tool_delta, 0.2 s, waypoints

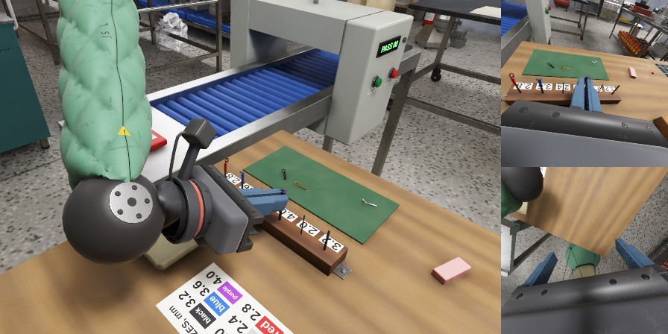R -268 151 152, 0 100 0, -8 0 -100, 110. L 46 300 344, 77 34 53, 57 0 -82, 4. Camera 365, 3 58 81, 100 -4 0

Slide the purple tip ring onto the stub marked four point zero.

R500500500500500500500 L499500502500500500497
